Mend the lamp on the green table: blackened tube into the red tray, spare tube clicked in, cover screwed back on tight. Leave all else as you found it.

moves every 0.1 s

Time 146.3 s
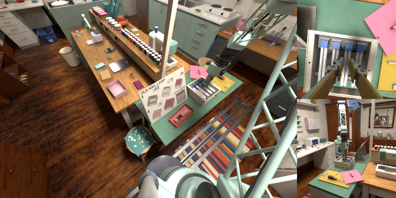C557 R627672393500600500582500558022e600493327

R500513499
hold
hold
R501508499
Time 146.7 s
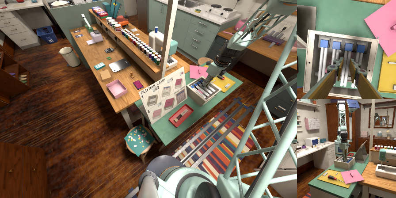C557 R627672393500600501582500558022e600494327

R501504499
R501501499
R501498499
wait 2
R500498500499500500510
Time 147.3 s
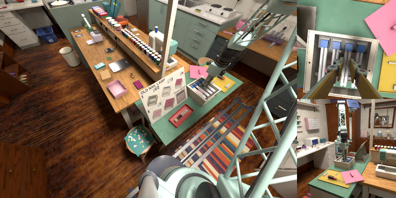C557 R627672392500600501582500557022e600493326

R500498500499500500506
hold
hold
hold
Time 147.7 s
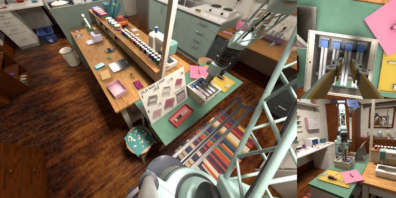C557 R627672392500600500582500557029e600493326

R500500500
hold
hold
hold
R500486500
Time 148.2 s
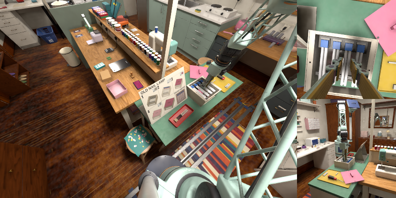C557 R627672392500600500582500557029e600493326

R501472502500501500500
R503461512500507500500
R506464526499514500500
R509476540499517500500
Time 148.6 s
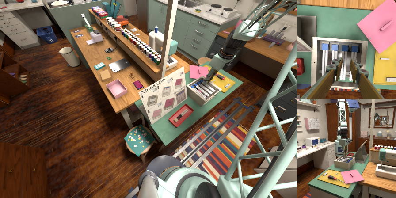C557 R628658397500600500587500549029e598488322

R511489550499517500500
R512500556500516500500
R512502557501515500500
R512501557501514499500
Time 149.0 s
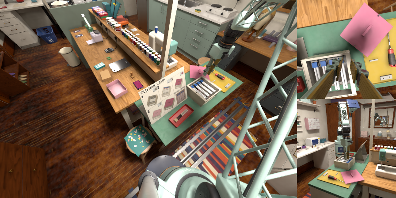C557 R632655419499600498596501528029e599499332

R512502557502514499500
R512503557502514499500
R513504556502515499500
R512513555502517499500
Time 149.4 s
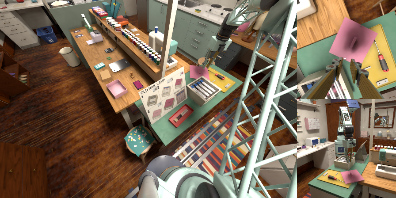C557 R637655442499600497600501507029e602518345

R510523549503517499500
R508531533503515499500
R504534518503513499500
R502529508503509499500
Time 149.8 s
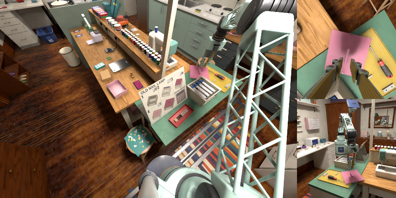C557 R640665456499600497599500485029e604538355

R501521506503506499500
R500512503502504499500
R500506502
R500502500
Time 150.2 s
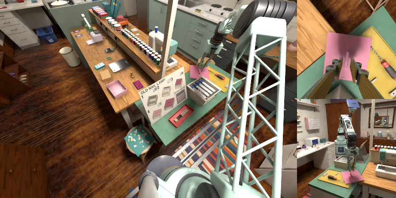C557 R641671458500600499598500479028e604541356

R500501500501500500500
hold
hold
R501516500
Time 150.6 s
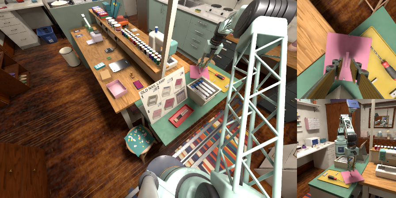C557 R641671458500600500598500479029e604541355

R501530500
R501535501
R500524500
R500511500
